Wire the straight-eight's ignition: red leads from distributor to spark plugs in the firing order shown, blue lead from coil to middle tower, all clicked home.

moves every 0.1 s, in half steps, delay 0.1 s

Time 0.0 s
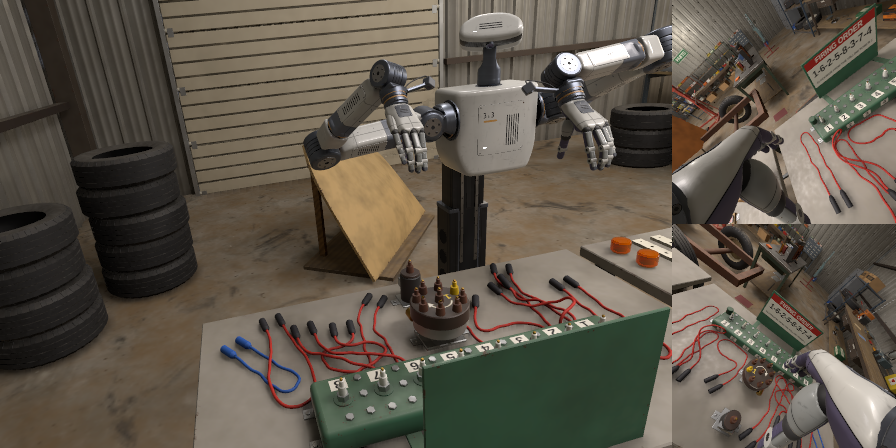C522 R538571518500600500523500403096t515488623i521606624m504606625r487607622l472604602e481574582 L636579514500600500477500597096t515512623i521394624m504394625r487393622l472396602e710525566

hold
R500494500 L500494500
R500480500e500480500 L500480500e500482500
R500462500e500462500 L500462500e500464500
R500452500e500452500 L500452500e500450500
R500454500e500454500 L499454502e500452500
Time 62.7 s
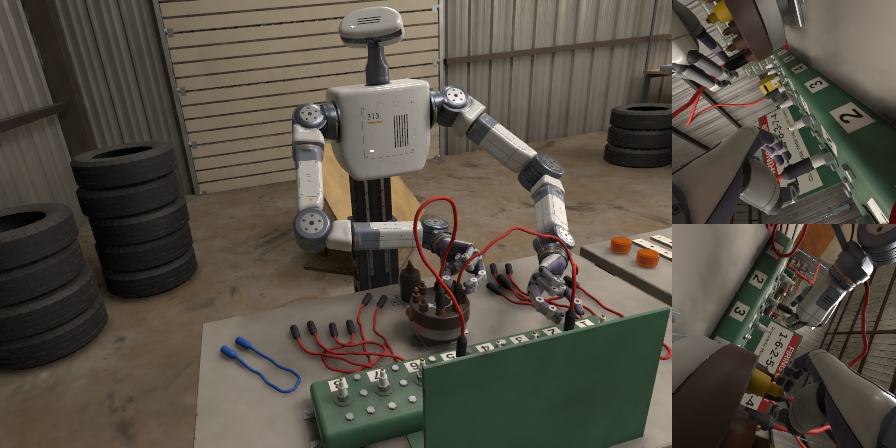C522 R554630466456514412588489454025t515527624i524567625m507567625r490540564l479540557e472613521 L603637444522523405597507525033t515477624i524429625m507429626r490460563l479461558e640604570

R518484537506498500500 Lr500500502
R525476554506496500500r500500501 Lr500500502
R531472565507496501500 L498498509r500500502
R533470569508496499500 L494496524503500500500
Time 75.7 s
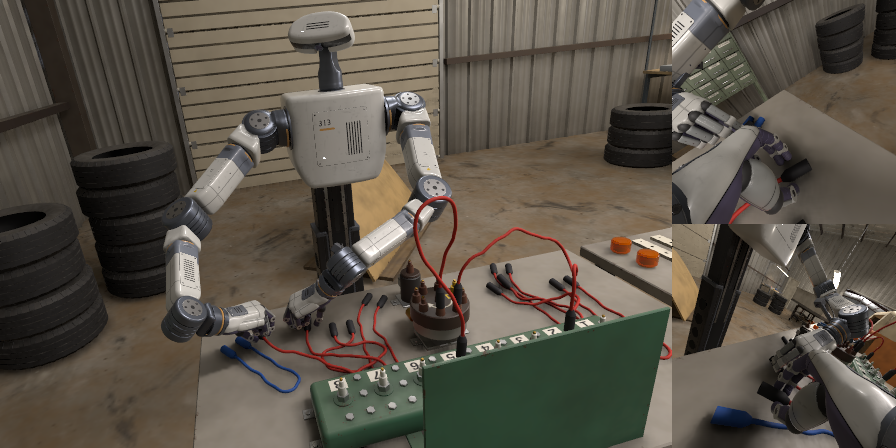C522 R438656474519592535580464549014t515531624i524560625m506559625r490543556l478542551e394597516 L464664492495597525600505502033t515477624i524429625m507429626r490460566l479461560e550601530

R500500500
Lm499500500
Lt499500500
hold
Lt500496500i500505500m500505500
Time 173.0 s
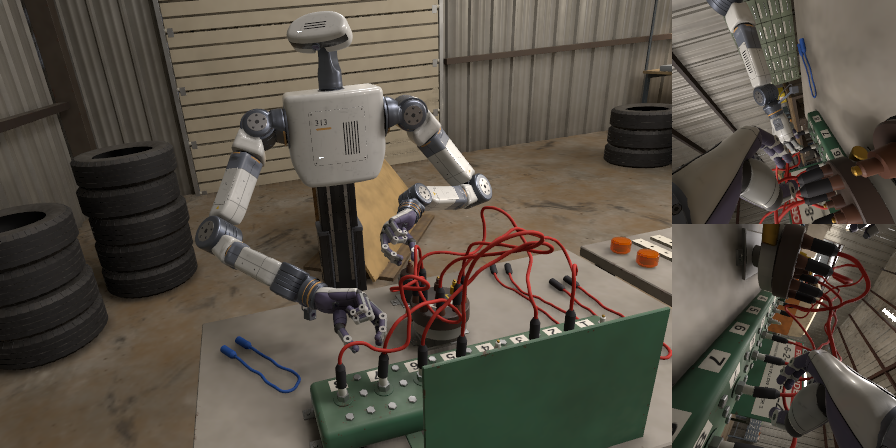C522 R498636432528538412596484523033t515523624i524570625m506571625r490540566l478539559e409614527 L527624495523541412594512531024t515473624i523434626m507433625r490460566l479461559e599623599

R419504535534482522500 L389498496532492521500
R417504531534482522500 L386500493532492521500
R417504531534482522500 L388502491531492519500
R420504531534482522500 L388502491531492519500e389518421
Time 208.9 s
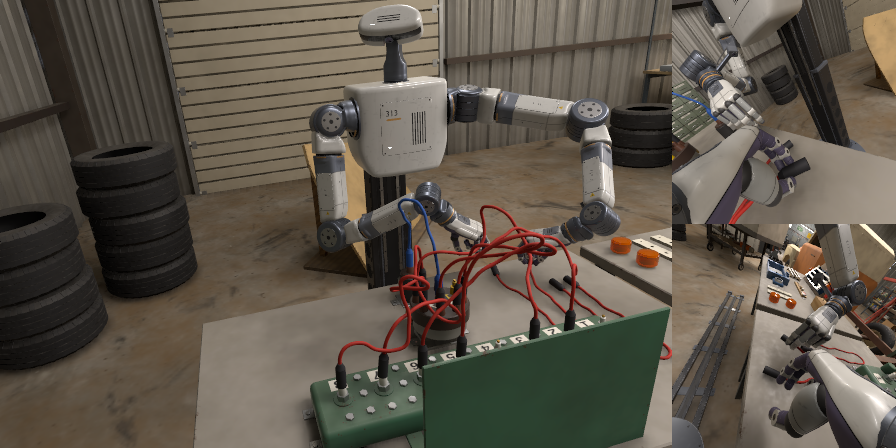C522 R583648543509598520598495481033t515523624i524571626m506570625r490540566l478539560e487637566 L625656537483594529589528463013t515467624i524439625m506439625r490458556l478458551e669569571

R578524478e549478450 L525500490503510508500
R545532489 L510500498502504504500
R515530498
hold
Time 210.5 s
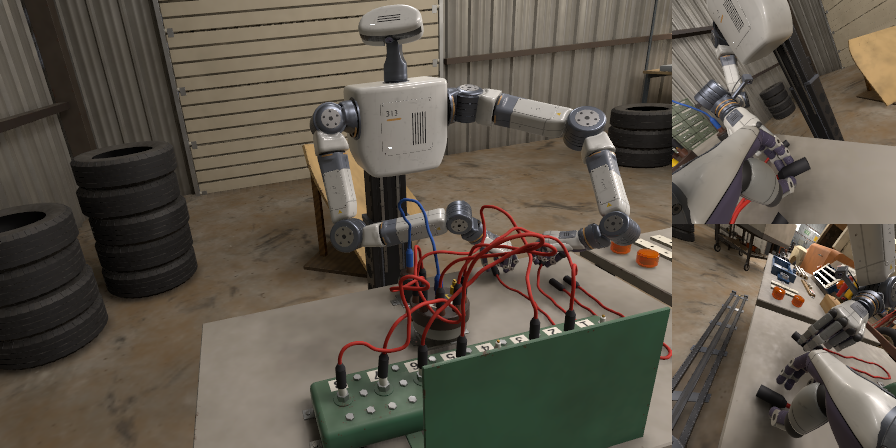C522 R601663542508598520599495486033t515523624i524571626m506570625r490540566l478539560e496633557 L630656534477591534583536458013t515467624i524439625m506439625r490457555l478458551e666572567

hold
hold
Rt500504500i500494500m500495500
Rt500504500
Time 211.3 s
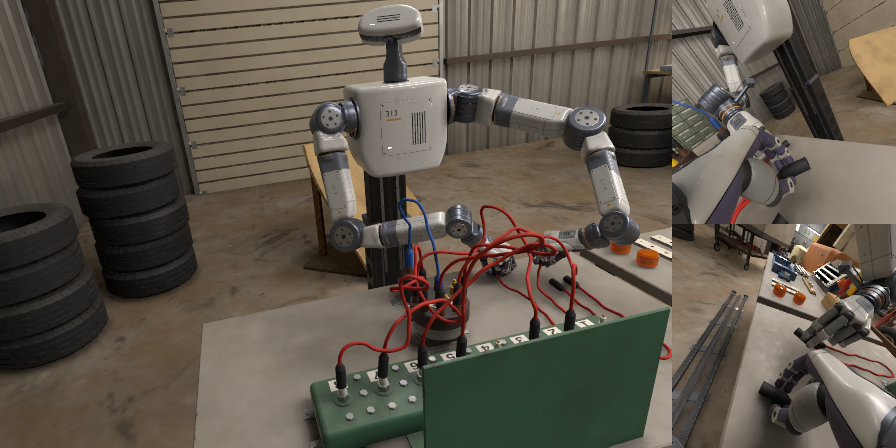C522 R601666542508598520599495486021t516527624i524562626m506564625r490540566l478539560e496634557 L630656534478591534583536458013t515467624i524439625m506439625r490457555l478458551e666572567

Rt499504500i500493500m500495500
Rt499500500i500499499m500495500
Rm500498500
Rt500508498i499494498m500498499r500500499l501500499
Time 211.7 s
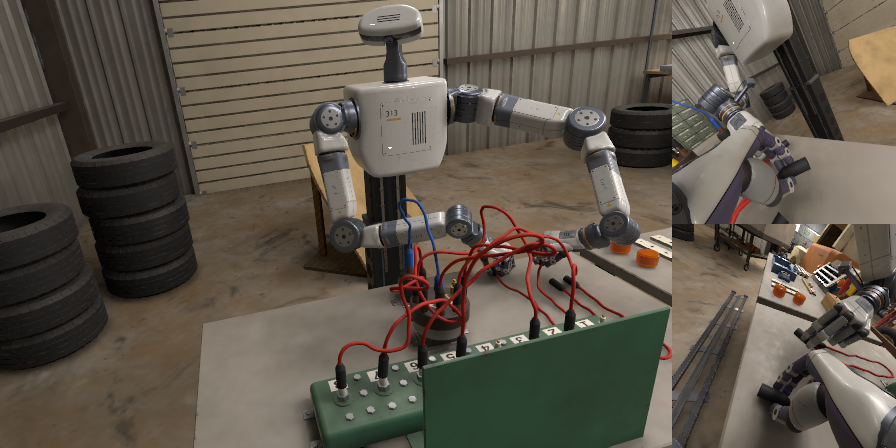C522 R601665542508598519599494486016t515528625i524559626m506559626r490540566l478539560e496634557 L630656534477591534583536458013t515467624i524439625m506439625r490457555l478458551e666572567

Rt501515496i498491498m500496498r500500497l501500497
Rt502520494i498489497m500493497
Rr500500497 Lt503484495i498509497
Ri498489496m500492496r500500497l501500498
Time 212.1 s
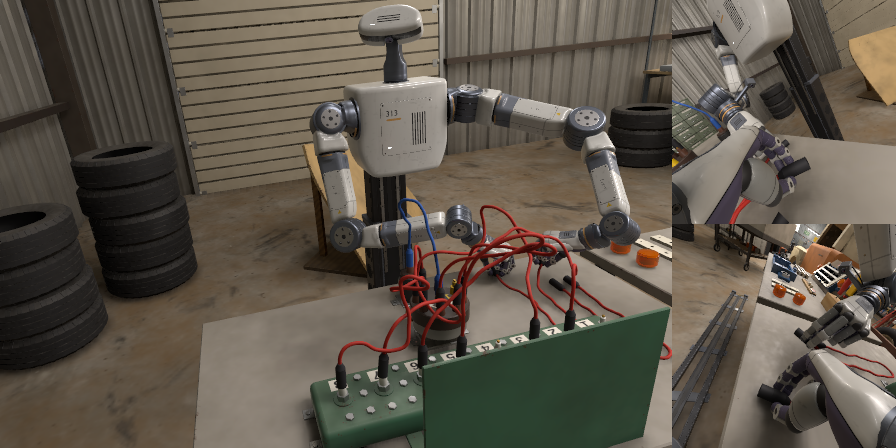C522 R601666542508598519599494486014t515530624i524558626m506559625r490540563l479539557e496634557 L630656534478591534583536458013t515467624i524439625m506439625r490457555l478458551e666572567

Rl501500498
Rr500500497l500500498
Rm499493497r500500497l500500498
hold
Rr500501497l500501498
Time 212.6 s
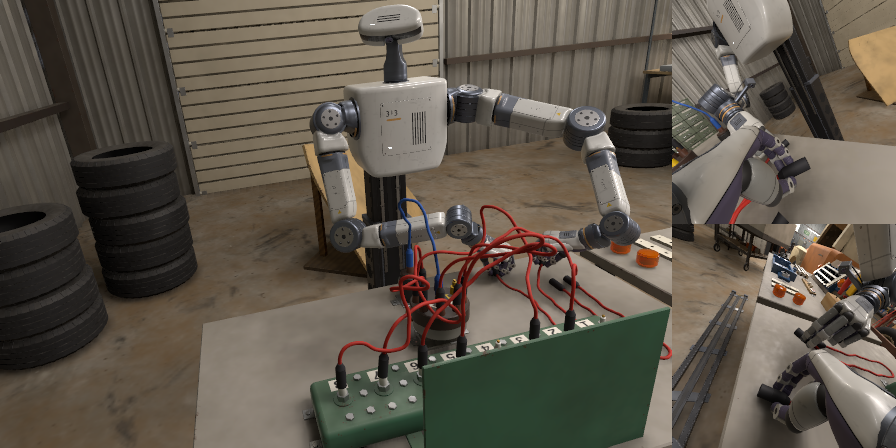C522 R601666542508598520599495486013t515530624i525557626m506559625r490540559l479539554e496634557 L630656534477591534583536458013t515467624i523439625m506439625r490457555l478458551e666572567

hold
hold
R496498502499500502500t504524492i496486495m499490496r499501499l500501499 L498488509494498500500t503478492i498512496m500511495
R491490508496500502500t504526491i496485494m499489495l500501499 L498474520487496502500t503476491i498513495m500512494
R485476517489502504500t503523492i497486495m500491496r500501499l500501499 L498452536476492503500t503475491i498514495m500513494
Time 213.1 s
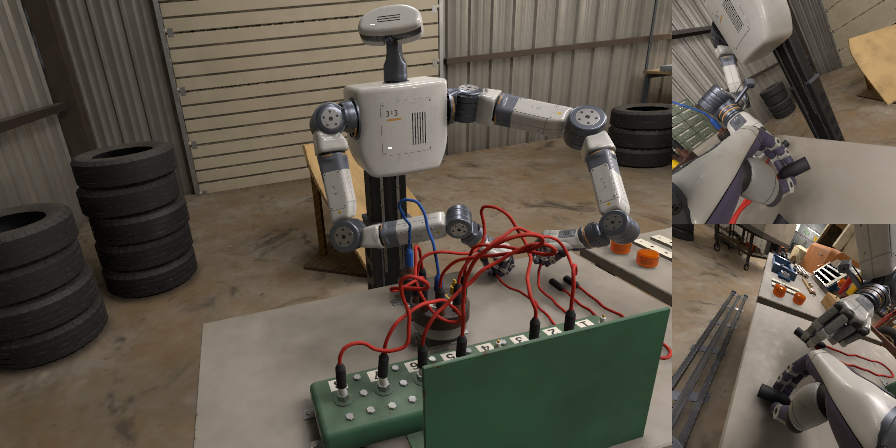C522 R600665542508598519599495486013t515530624i524558626m506558625r490541557l478541552e496634557 L630655535477592532584535458013t515467624i523439625m506440625r490457555l478458551e666572567

R480462525483504504500t503519494i498488496m500493497r500502499 L499440544468488503500
R475454529479506506500 L500440540462484504500
R471452527478506507500t503521493i497487495m500492496 L504450525461484505500
R470454516475506507500t504524491i497486494m500491495 L509464508461484505500
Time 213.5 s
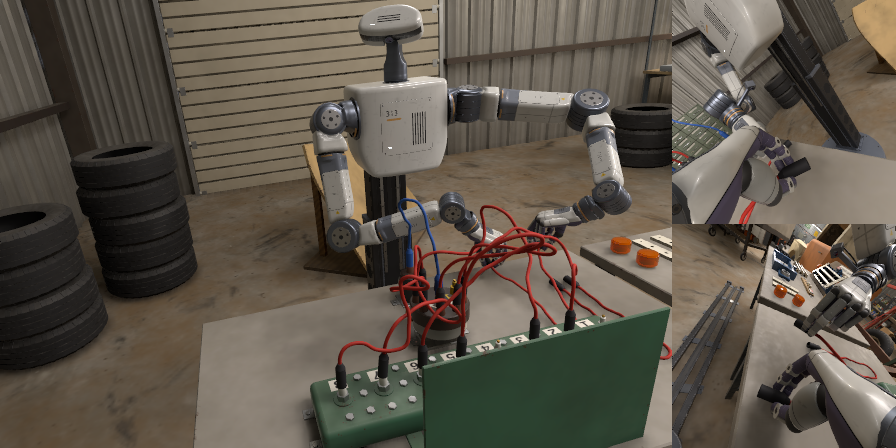C522 R596658546505600508599496483013t515530624i524557626m506559625r490543556l478542551e493635559 L630645541473596509586528458012t515467624i524440625m506440625r490457555l478458551e677563586

R472456502475506507500t504526490i496485493m500489494 L513474498461484505500
R472462489474506509500i496485494 L514480493459484504500
R472466481474506509500 L515482495459486504500
R471468475472506510500t504523492i498486495m499491496 L514482493459486504500
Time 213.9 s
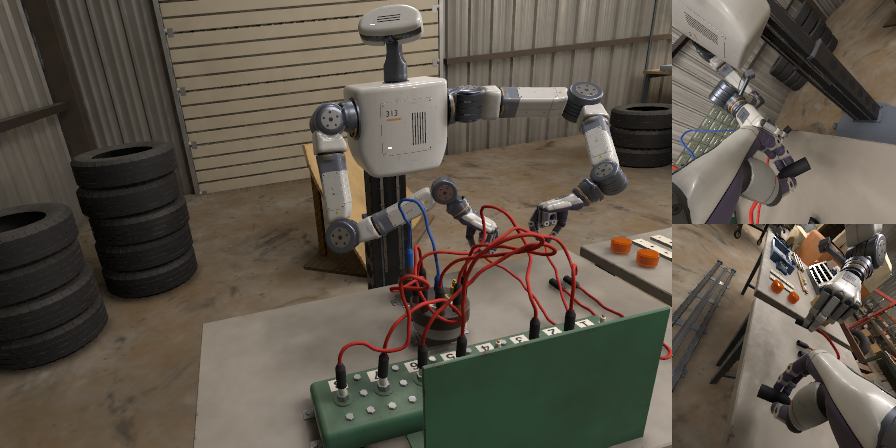C522 R591650546500600491598498480013t515530624i524557626m507559625r490543556l478542551e492635560 L632640540470594481590520461012t515467625i524440625m506440625r490457555l478458551e681560603

R473470471474506509500t503518494i498488495m499493496 L514482493461484505500
R474472469474506509500 L514484491459484507500
R474472469472506507500 L515484489458484505500
R473470471471506509500t504519494i497489496m499493497 L512482489458484505500
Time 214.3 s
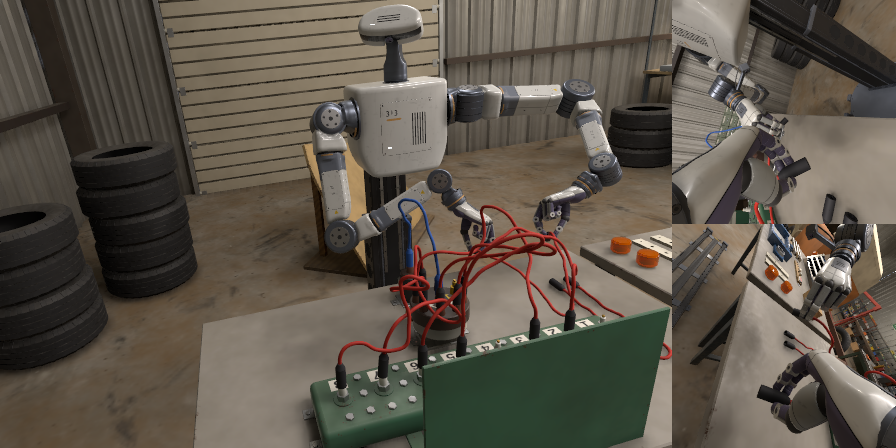C522 R585645540493596474597500476013t515530624i525557626m506559625r490543556l478542551e491634557 L635636537470584454593514465012t515467625i524440625m506440625r490457555l478458551e681559616

R473470471471506509500 L512480489459484504500
R473470471472506507500 L511478488459484504500
R471472469472508507500 L509472484459484504500
R473472471474508509500 L503462479459484504500
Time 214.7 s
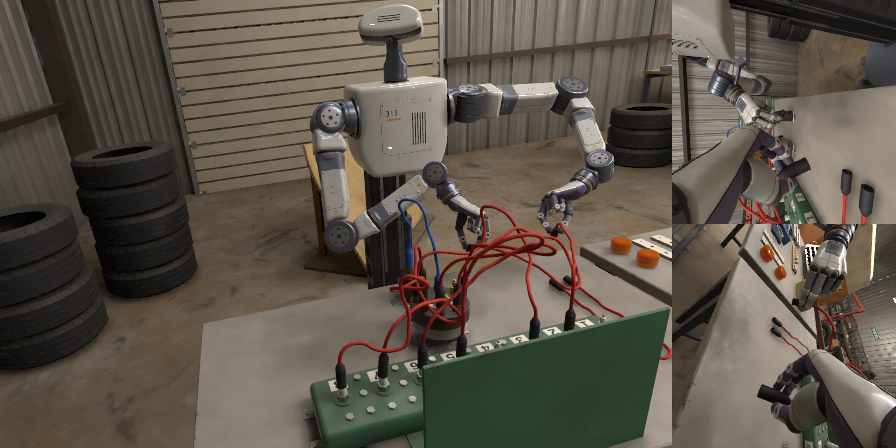C522 R579639534487589457596501472013t515530624i524558626m506559625r490543556l478542551e490632553 L637631534474567431596509472012t515467625i524440625m506440625r490457555l478458551e681558625

R474472469474508509500 L494450471462486504500
R474472469474506509500 L473432458473490503500
R472472468472506507500 L453420445486496501500
R472472468471506509500 L433426431493498502500
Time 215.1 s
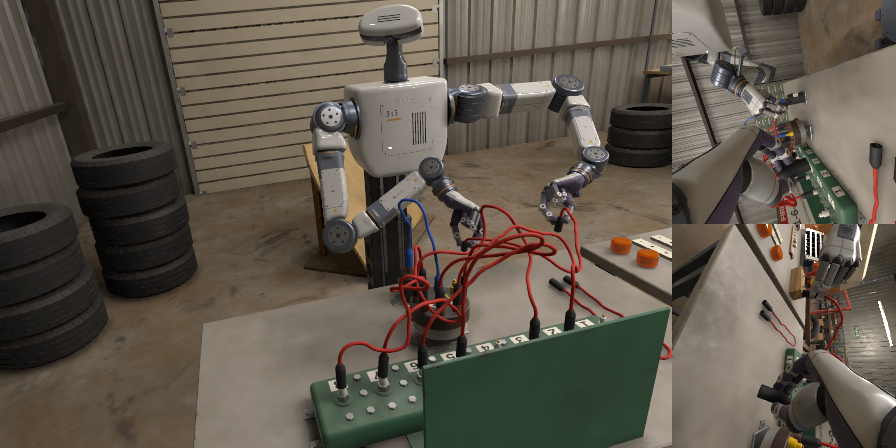C522 R574633527480580443595501467013t515530624i524558626m506559625r490543556l478542551e489630549 L635620527479550416598506479012t515467625i524440625m506440625r490457555l478458551e680556630

R471474469472506507500 L421444420494498500500t504474490i498512495m499512494
R472472468472506507500t505518495i497487495 L415466415490498502500
R474474466474506509500 L414482410487496502500e509512399
R474472463474508509500 L412498412487494502500e502516389
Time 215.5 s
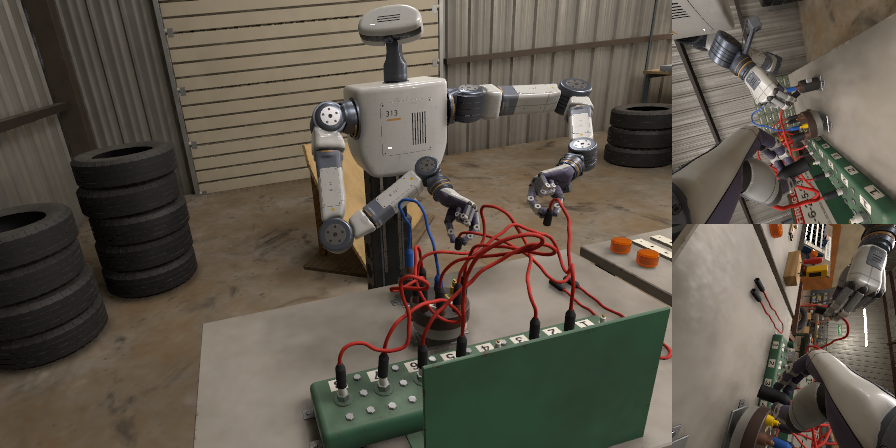C522 R568627521473567430593500464013t515530624i524557626m506559625r490543556l478542551e487628545 L620610512479546414598506479012t515467625i524440625m506440625r490457555l478458551e681558620

R472472462474508509500 L411506411486494501500e494530388
R470470458472508507500 L409514412486494501500
R470470455471506509500 L408518411483494501500
R470468452472506507500 L411518411483494501500
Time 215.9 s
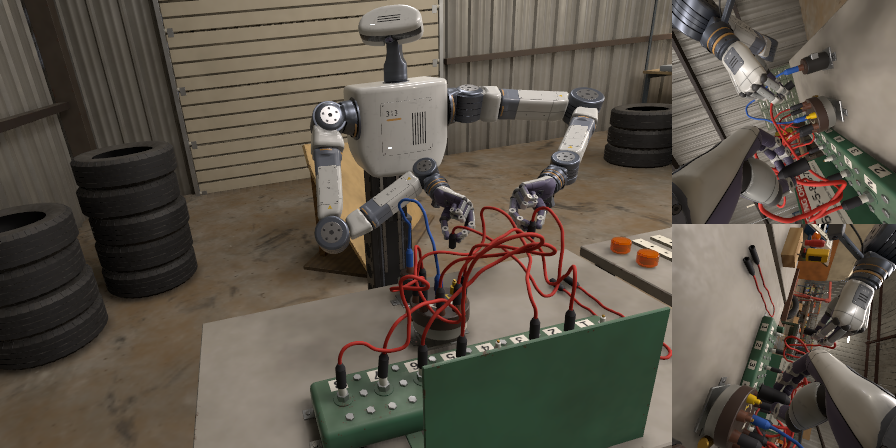C522 R562621513466552422591498459013t515530625i524557626m506559625r490543556l478542551e484625540 L602611495482538409598505483012t515467625i524440625m506440625r490457555l478458551e680563599

R470468449472506507500 L412518412483494501500
R470466444472506507500t505521493i497486495m500491497e469472465 L414518410485494502500
R469468441472506507500t506524492i497485494m500490496e468468467 L412518412485494502500
R471468442475506507500t506526490i497484493m500489495 L412518412485494502500
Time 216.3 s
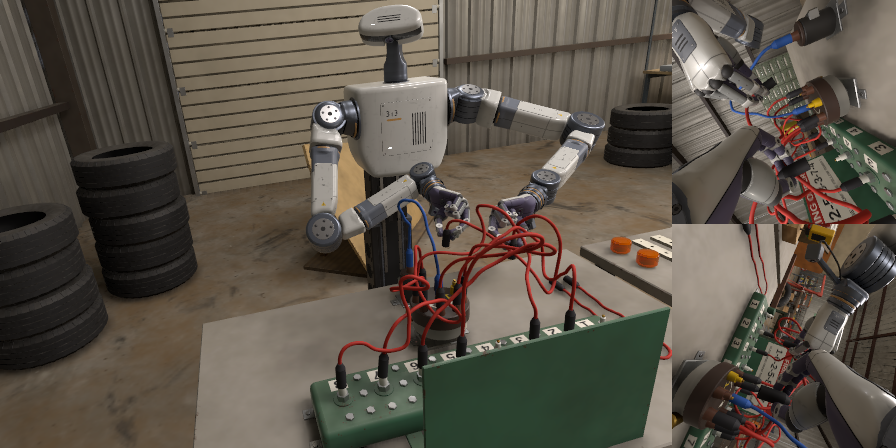C522 R555613501460532414590495456013t515530624i524557626m506559626r490543556l478542551e477619533 L583614476485527405599505486012t515467625i524440625m506440625r490457555l478458551e668582576

R474474451479506506500 L417516416485494502500
R481480464483504504500 L435514435489496501500
R487486478m499488494 L456510456492496501500
R495492490494500500500 L479504479
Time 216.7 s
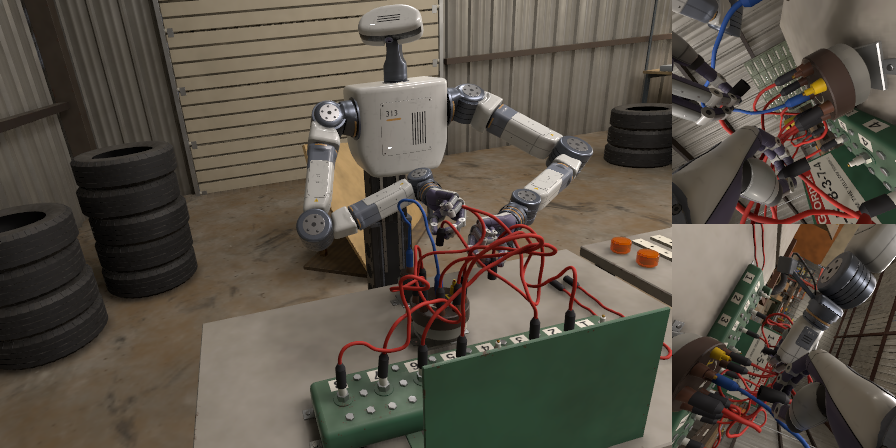C522 R551609494456522413588494454012t514531624i525556626m507560626r490543556l478542551e474616530 L570616464488520403599505489012t515467625i524440625m506440624r490457555l478458551e657592566

R500496497497500500500
Rt508525491 L500498497
hold
hold
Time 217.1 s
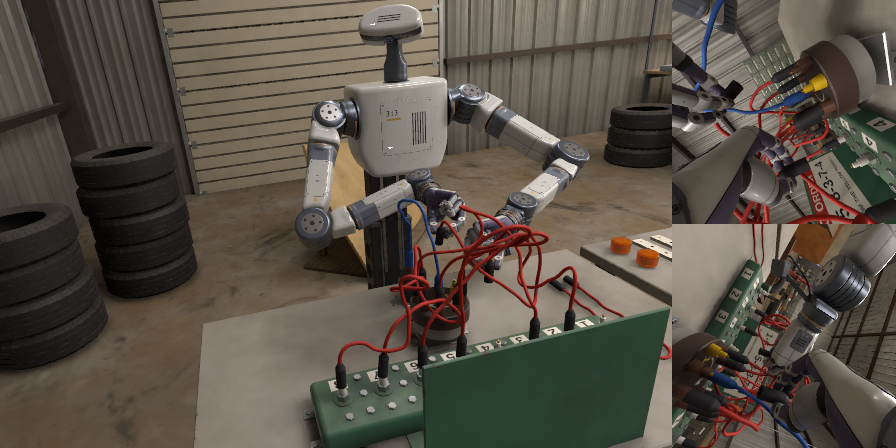C522 R551608493456521413588493454012t514531624i525556626m506559626r490543556l478542551e473615530 L569617462488519402599506489012t515467625i524440625m506441624r490457555l478458551e654595565

hold
hold
hold
hold
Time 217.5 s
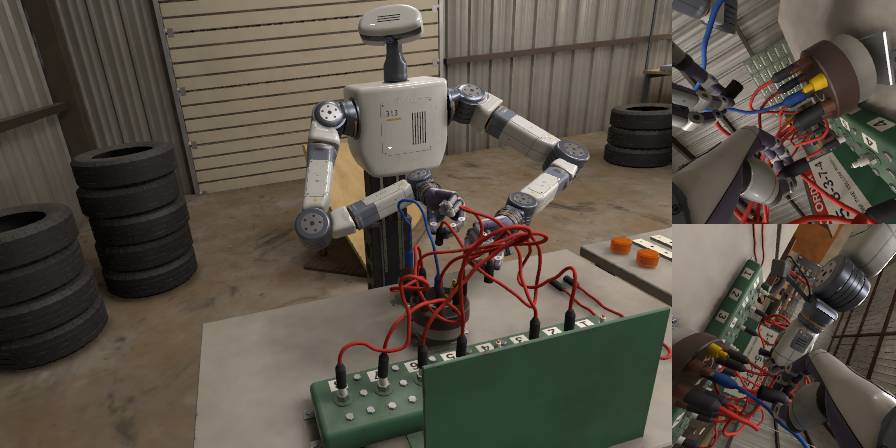C522 R551608493456521413588493454012t515531624i525556626m506559626r490543556l478542551e473615530 L569617462488519402599506489012t515467625i524440625m506441624r490457555l478458551e654594565

hold
hold
Rt509526490i495484493
hold
hold
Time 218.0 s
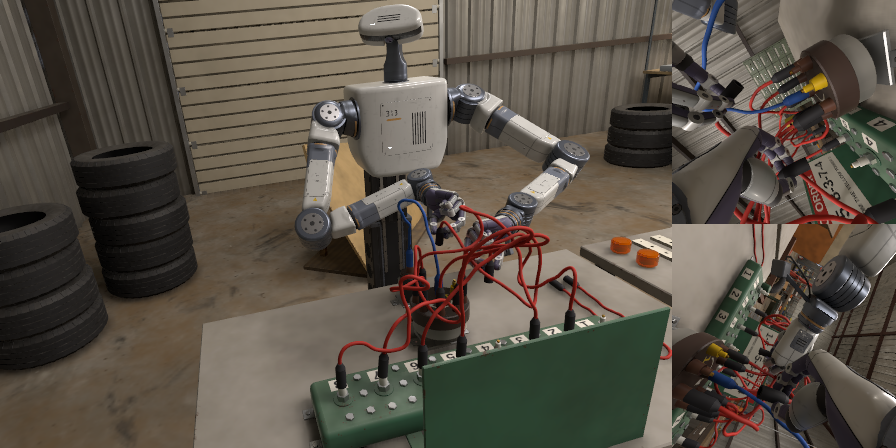C522 R551608493456521413588493454012t516530624i524557626m506558625r490543556l478542551e473615530 L569617462488519402599506489012t515467625i524440625m506441624r490457555l478458551e654594565

Rt506523492i497485494m499493497
Rt503521493i498485494m500496498
Rt503523492i498484493m500495497
Rt501516495i498486495m500498499
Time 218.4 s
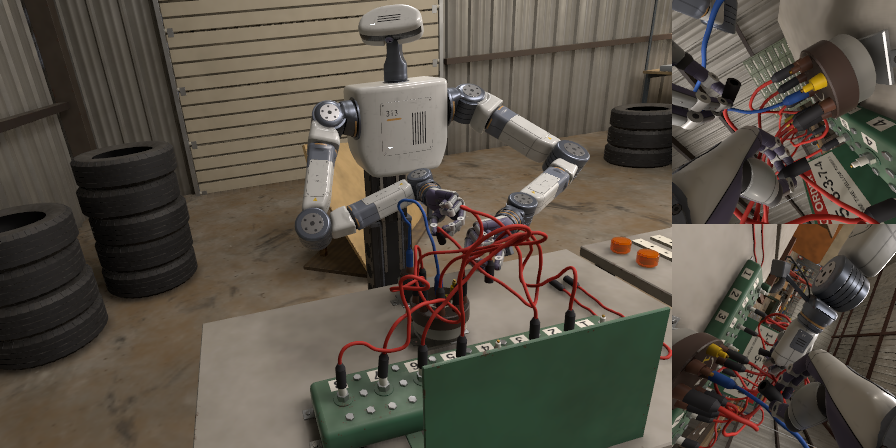C522 R551608493456521413589493454009t519532624i523558626m506554623r490543556l478542551e473615530 L569617462489519402599505489012t515467625i524440625m506441624r490457555l478458551e654594565

Rm500499499
Rt500516495
L498502496
R498502499499500502500 L498510485
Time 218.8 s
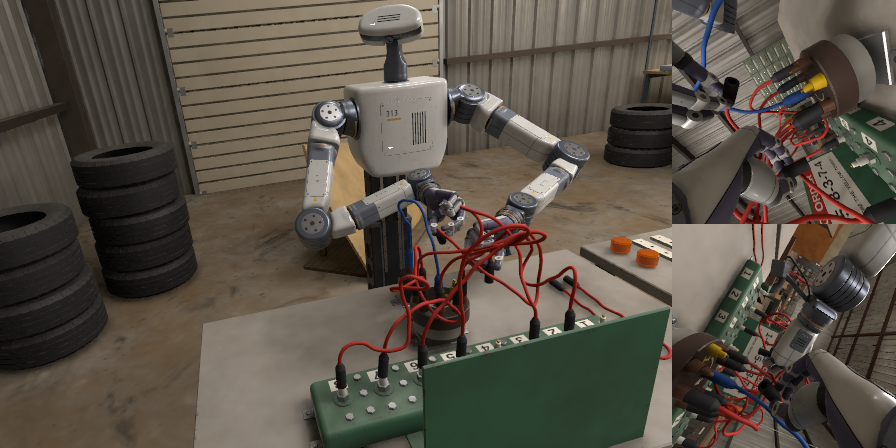C522 R551608493456521413588493454009t519532624i523558626m506553623r490543556l478542551e473616530 L569617462489519402599505489012t515467625i524440625m506441624r490457555l478458551e654594564

R498506499496502502500 L498520469
R498512496493504505500 L497536449
R498518493489504506500 L497544434
R498522490485506508500t499510496i500495498m500497499 L495546424
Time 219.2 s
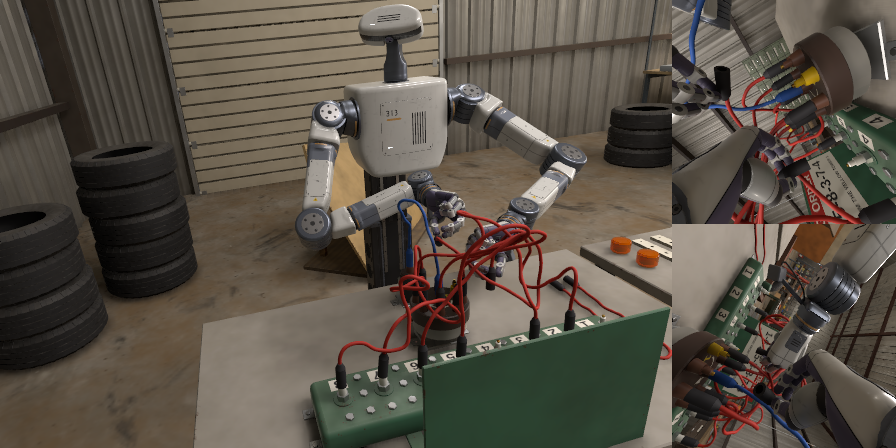C522 R551609493454517413588493453000t518540622i522550624m506553622r490543556l478542551e473616530 L568621456488519402599506489012t515467625i524440625m506441624r490457555l478458551e648598561

R495528488482506511500t497494502i502504501m500505503r500499503l501499502 L492538421501500498500
R495530490481508510500t498497503i502500502m500501504r500497510l501497508 L488526423504500495500
R495530490479506511500t499498502m500500503 L487518430504500495500
R495530490479508511500t500503501m500496501l500499506e506502500 L489522445504500495500
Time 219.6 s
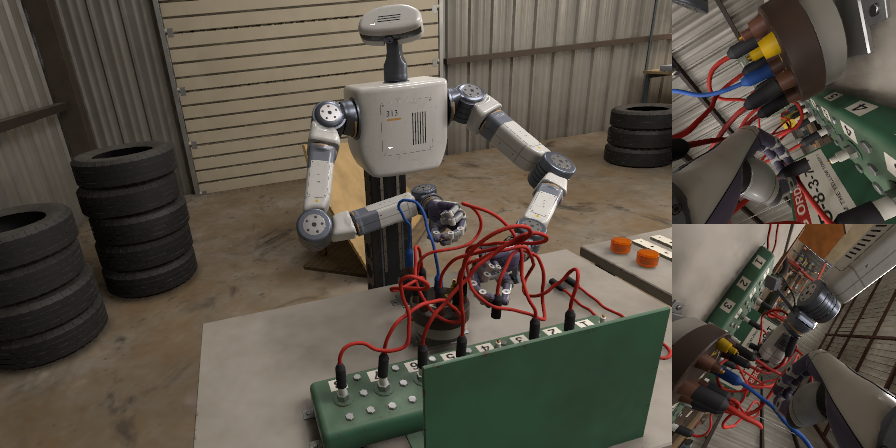C522 R550613491450505413586494450001t515538623i524553625m506555625r490541559l479540554e473617531 L567627443488519403599505489012t516467625i524440625m506441624r490457555l478458551e639599554

R496532489481508513500t500505500m500496500 L491530462
R496528489484506510500r500500501 L494526479
Rt500506498i499496498m500496498 L499516492
Rt501512495i498494497m500494496r500500498l501500498
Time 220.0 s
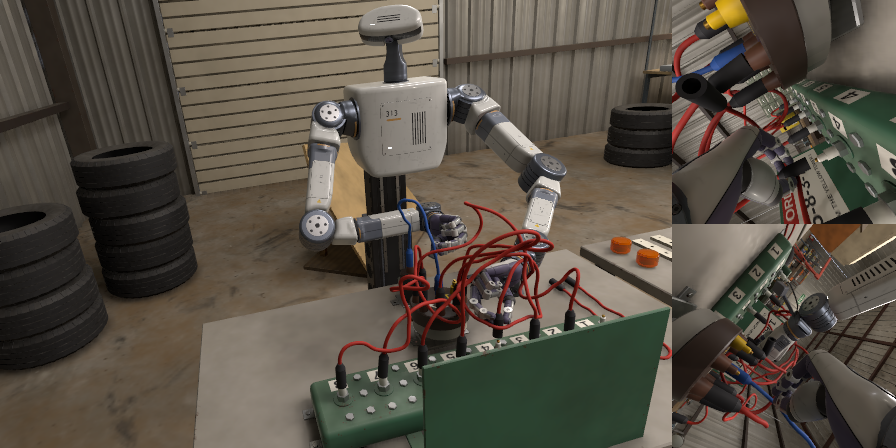C522 R549618490446491416584494447000t515540625i524551626m506551626r490540566l478539560e474617531 L565632435488521403599503489012t516468625i524440625m506441624r490457555l478458551e630598548

Rt501512495i498494497r500500497
R500500500t501509497i499496498m500496498r500500498 L500500500
R502500501t500503499i499500500m500501500 L505496510
R503500505503498500500t500492501i501509501m500511501r500500501l500500501 L510492522
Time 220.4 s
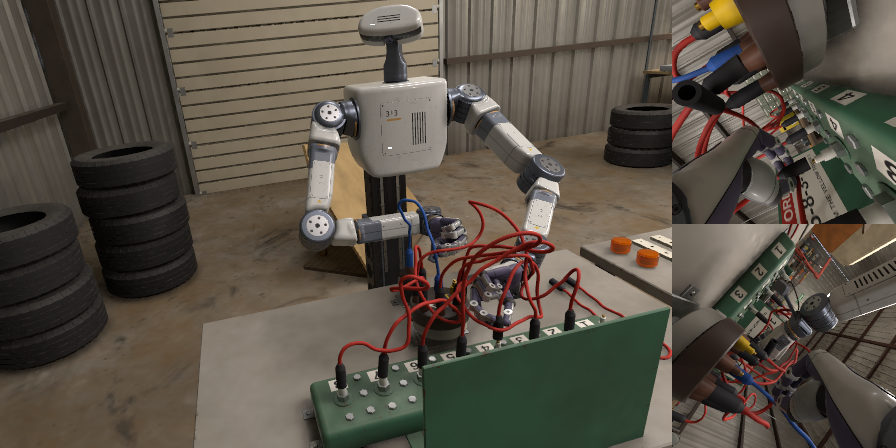C522 R549619489446489416584494447000t515543623i524550625m507549625r490540564l479539558e474617531 L565632435489521403599503489012t516468625i524440625m506441624r490457555l478458551e630599548

R505498512507498498500t500483501i500518501m500519501r500500502 L520484541
R508496518511496496500t500482501i501518501m500518501l500500502 L525480557
R512494526514496493500i499513500m500511500 L532478566
R515494532517494493500r500500501 L538482571
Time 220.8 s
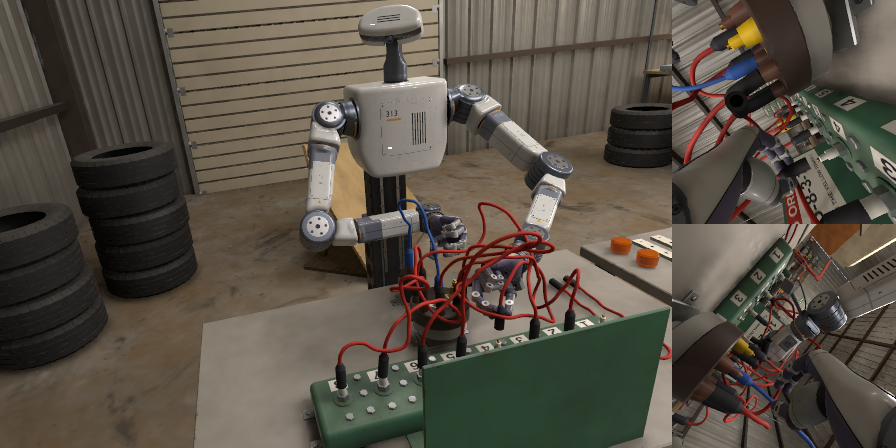C522 R550619492448494415585495448026t515527625i524567626m507568626r490540565l479539559e474618532 L569629443489521403599503489012t516467625i524440625m506441624r490457555l478458551e642598555

R515494534519492493500 L547488574
R516492536519492493500t500499500 L554494577
R518492537519492493500 L559496578
R517492539522492493500 L559500581499498502500
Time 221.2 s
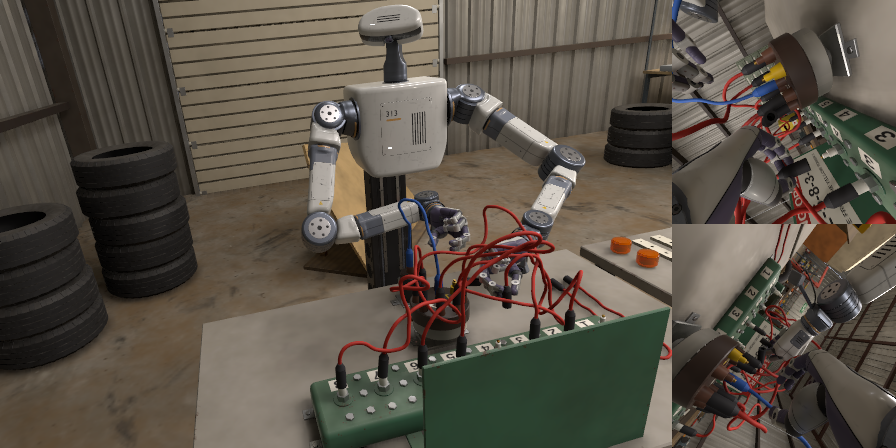C522 R552618497451506413587497451032t515524625i523571626m507570625r490540566l479539560e476620534 L576627455489521403599503489012t514467624i524440625m506439625r490457555l478458551e652597564

R515492537522492493500 L559500584499496502500t504474490m500512495
R515492537521492492500e516506506 L555500589500492500500
R518492537519492493500 L554498593500490500500
R518492537519492493500 L551500596500488500500t508475490i498510497m498515493
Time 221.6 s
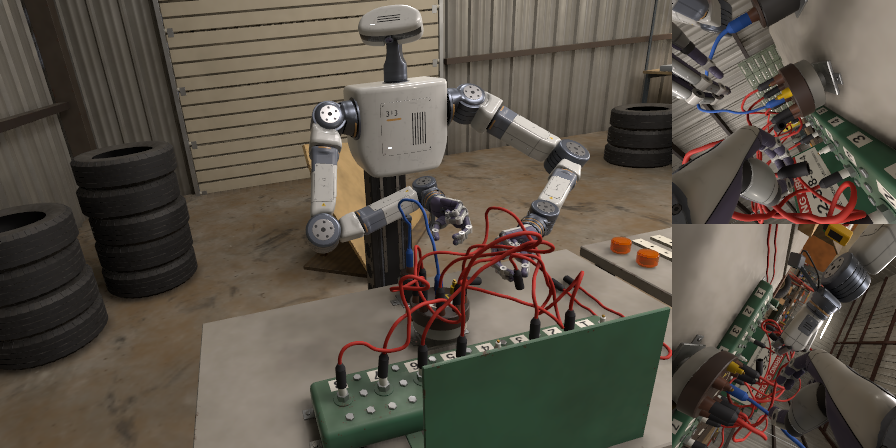C522 R556617504457520412590498456032t515524625i523571626m507570625r490540566l479539560e478622536 L588627471491521403600503492012t511466624i524441624m507438626r490457555l478458551e663597580

R516492536521494494500 L550500595499488502500
R515492534521494492500 L549500596499488502500
R512494529518494495500 L548500593500488500500
R509496524515494495500 L547500592498488499500i497513496m500512495
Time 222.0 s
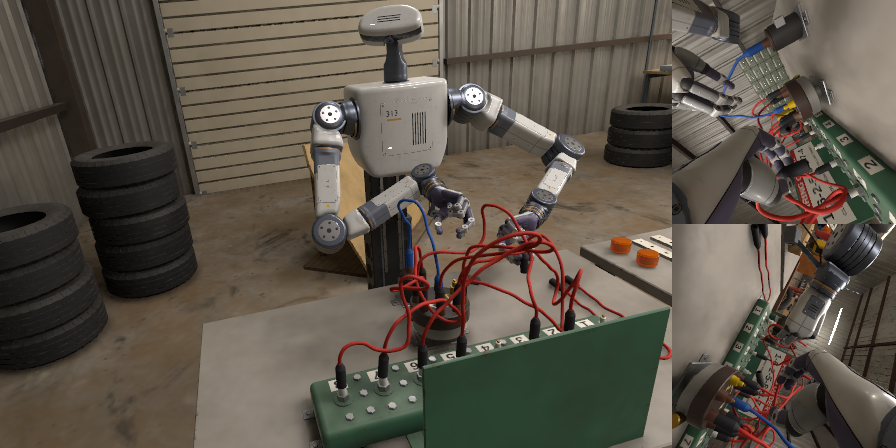C522 R560616511462534414592500460032t515524625i523571626m507570625r490540566l479539560e482623537 L598627489499521402600503499012t514467624i524440625m505439625r490457555l478458551e669598601

R507496517511496496500 L539500574498490499500
R505498512 L527502554
R505500507503498500500 L515500529500496500500
L506502511t502475490i498514494
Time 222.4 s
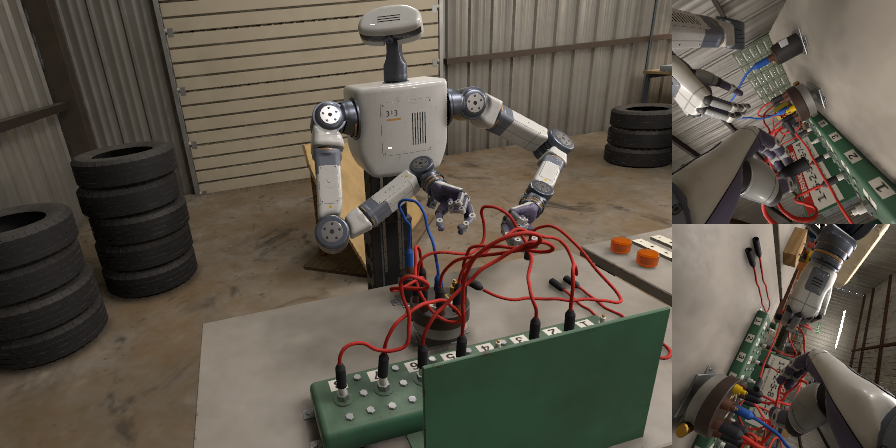C522 R561616515466542416593500463032t515524625i523571626m507570625r490540566l479539560e484625539 L607627505505521402600503505012t516466624i523439626m505440625r490457555l478458551e670597622

hold
hold
Lt500475490
hold
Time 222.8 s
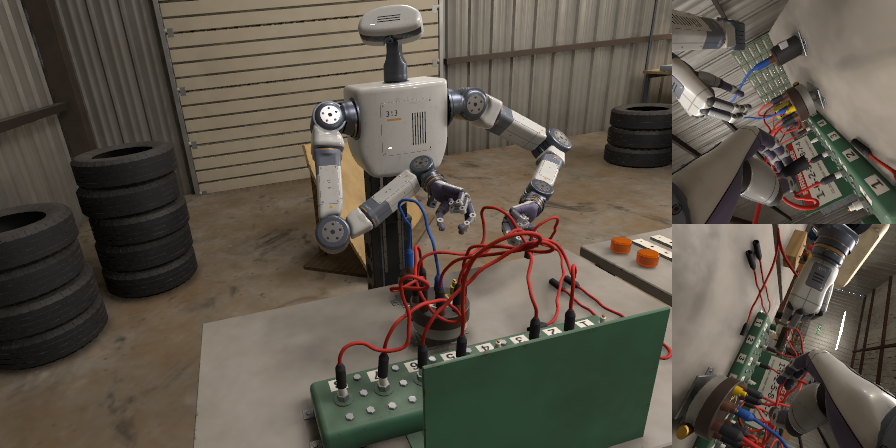C522 R562616515467542416593500463032t515524625i523571626m507570625r490540566l479539560e484625539 L607627505506521402600503506012t516466624i523438625m505440625r490457555l478458551e669597622

hold
Lt499475490
hold
hold
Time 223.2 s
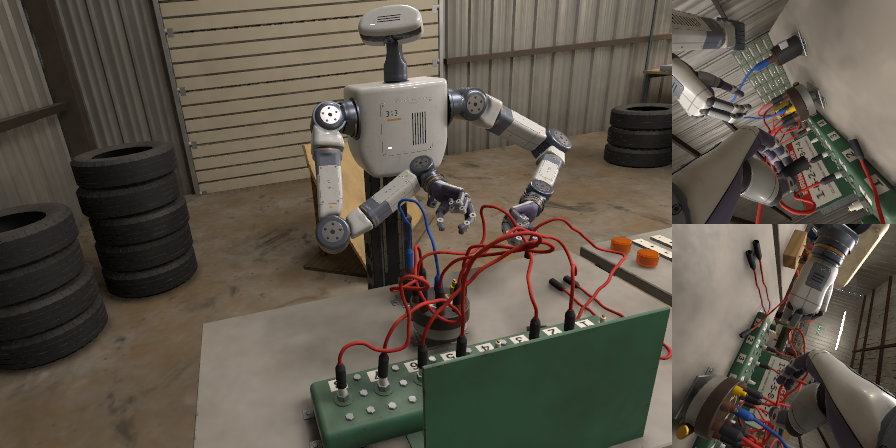C522 R562616515467542416593500463032t515524625i523571626m507570625r490540566l479539560e484625539 L607627505506521402600503506012t516467624i523439625m505440625r490457555l478458551e669598622

hold
hold
hold
Lt498475490i499514495
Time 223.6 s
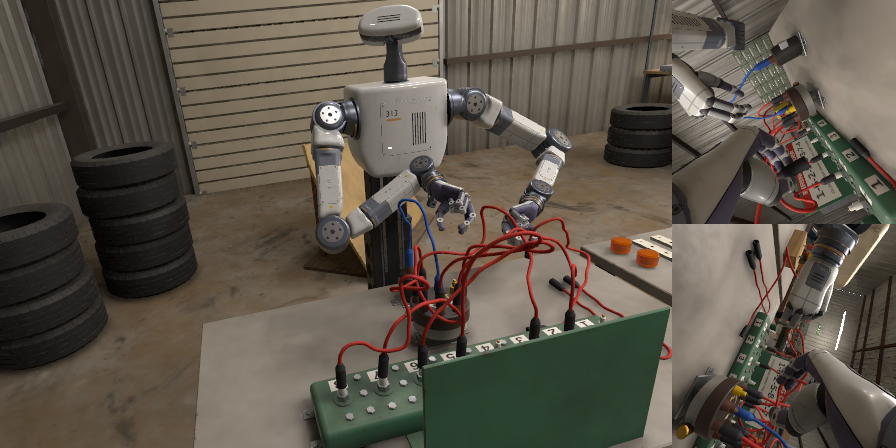C522 R562616515467542416593500463032t515524625i523571626m507570625r490540566l479539560e484625539 L607627505506521402600503506012t515466624i523439625m505440625r490457555l478458551e669598622

hold
hold
hold
hold
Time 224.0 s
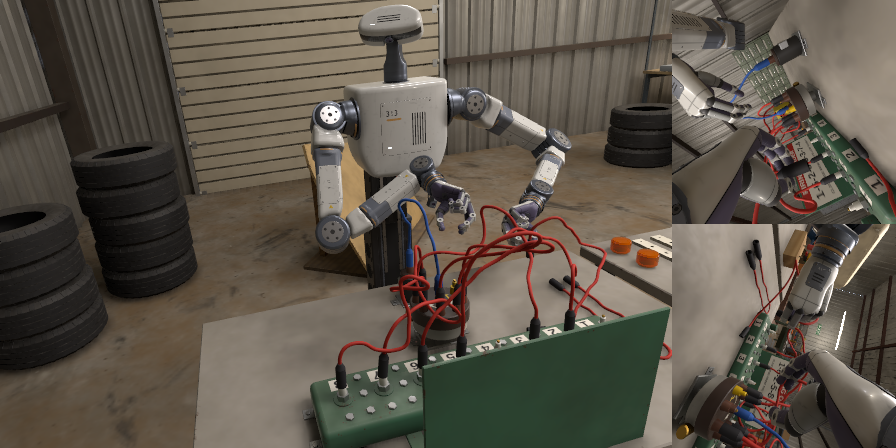C522 R562616515467542416593500463032t515524625i523571626m507570625r490540566l479539560e484625539 L607627505506521402600503506012t512466624i524440625m505439626r490457555l478458551e669598622

hold
Lt502476491i497511496m500514494
hold
hold
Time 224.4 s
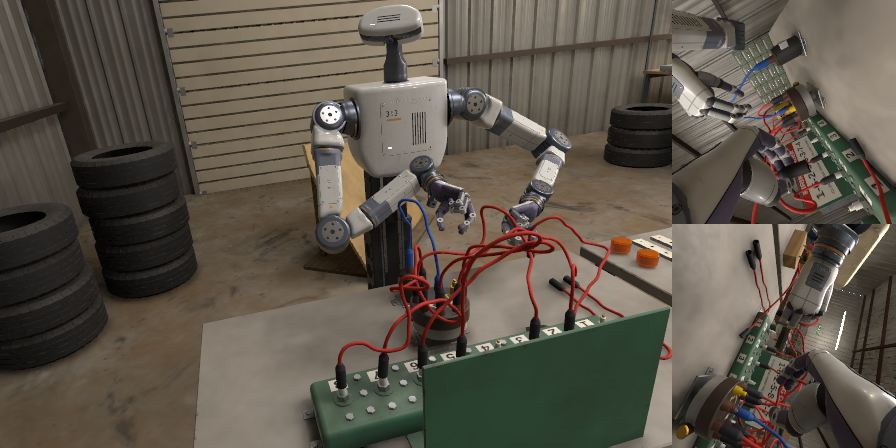C522 R562616515467542416593500463032t515524625i523571626m507570625r490540566l479539560e484625539 L607627505506521402600503506012t512466624i524440625m505439626r490457555l478458551e669598622

hold
hold
hold
hold
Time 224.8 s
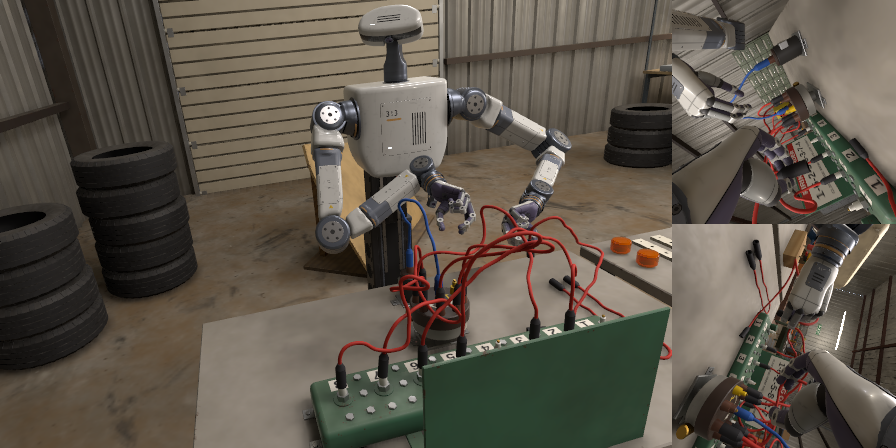C522 R562616515467542416593500463032t515524625i523571626m507570625r490540566l479539560e484625539 L607627505506521402600503506012t512467624i523440625m505439626r490457555l478458551e669598622

Lt503475490m500514493
hold
L500498503
L506488511503502503500
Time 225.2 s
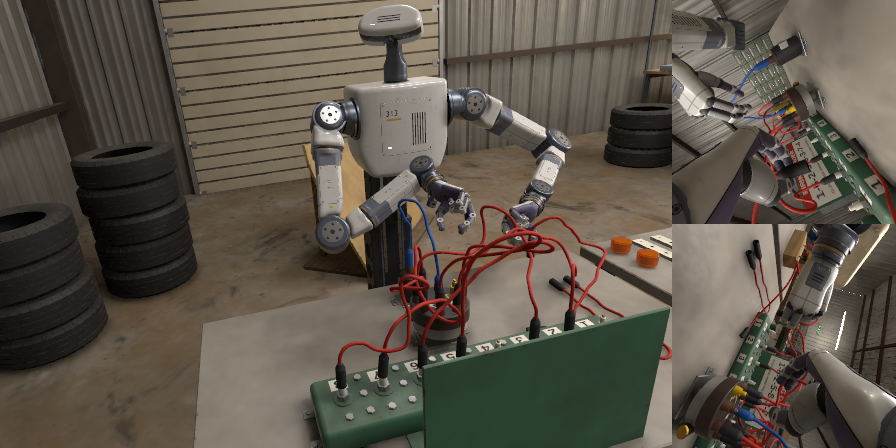C522 R562616515467542416593500463032t515524625i523571626m507570625r490540566l479539560e484625539 L607627505506521402600503506012t512467624i523440625m505439626r490457555l478458551e669598622

L516476525506502508500
L534454546514504518500
L544440562518506522500
L539442556515506519500
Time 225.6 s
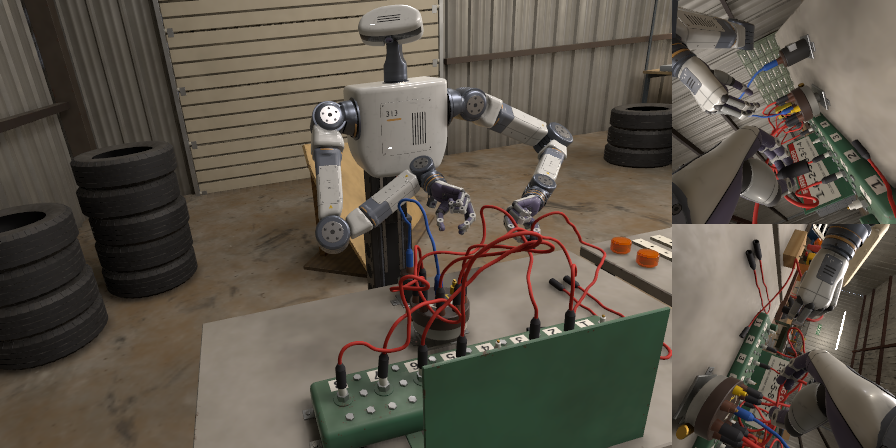C522 R562616515467542416593500463032t515524625i523571626m507570625r490540566l479539560e484625539 L612622511502528404599510505012t512467624i523440625m505439625r490457555l478458551e674585629

L524460540512504513500
L516474525508504509500
L517476520506502508500
L518476522506502508500
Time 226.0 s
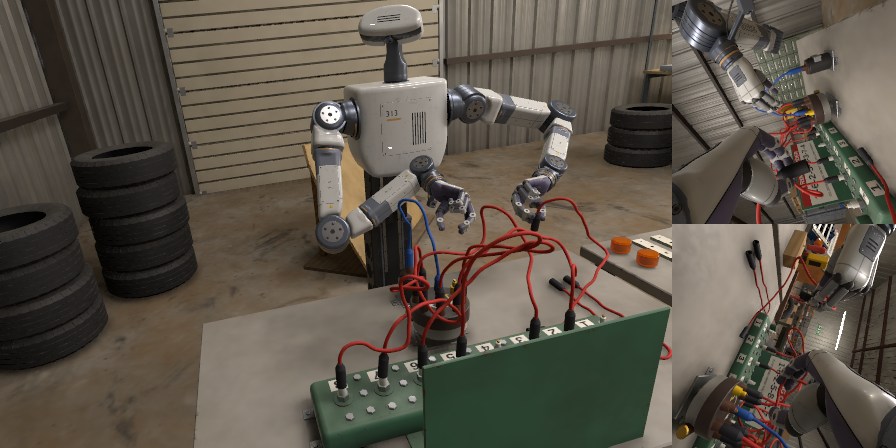C522 R562616515467542416593500463032t515524625i523571626m507570625r490540566l479539560e484625539 L616615518497535406598518503012t512467624i523440625m505439625r490457555l478458551e677575633

L517476523506502508500t504476491i499512496
L516476525506502508500
L516472525508502509500
L517468529509504511500
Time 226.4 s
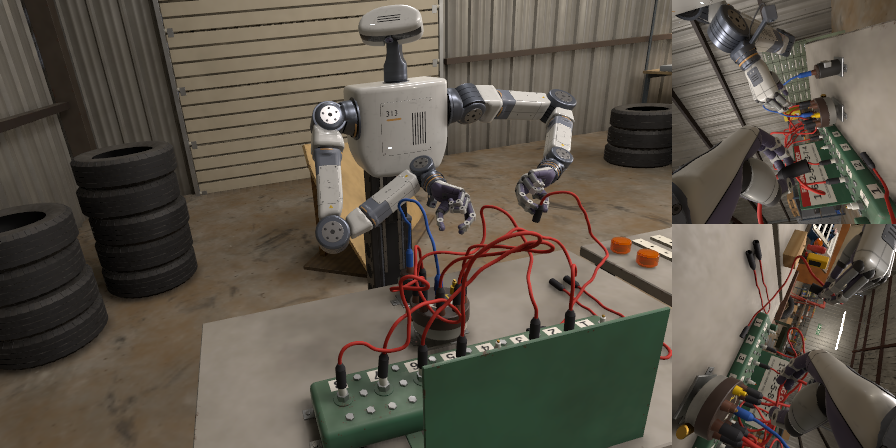C522 R562616515467542416593500463032t515524625i523571626m507570625r490540566l479539560e484625539 L619610523493539408597524503012t513467624i524440625m506439625r490457555l478458551e677566638

L520466531509504511500
L522466533509504511500e478506552
L523462534509504514500e474516557
L527444545514504518500e462528568
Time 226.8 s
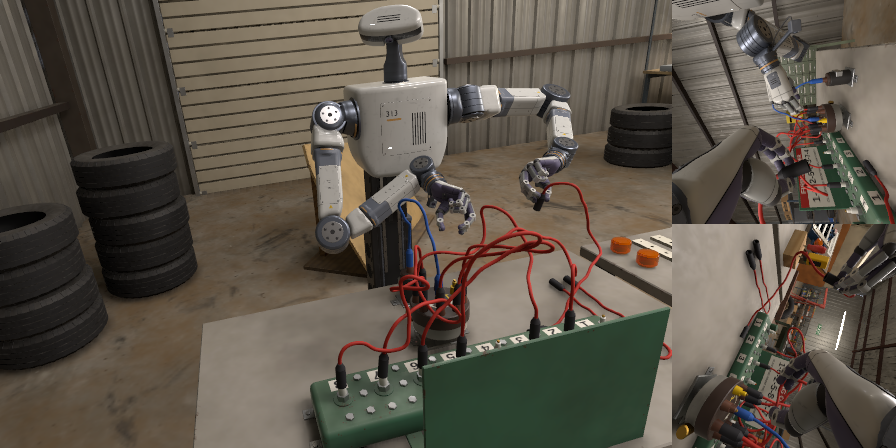C522 R562616515467542416593500463032t515524625i523571626m507570625r490540566l479539560e484625539 L622605528488544411595530502012t513467624i524440625m506439625r490457555l478458551e675564644

L529426558520506523500e455530572
L527412564523508525500e454534564
L518408561524508527500e460542545
L508408555522508527500e468550525
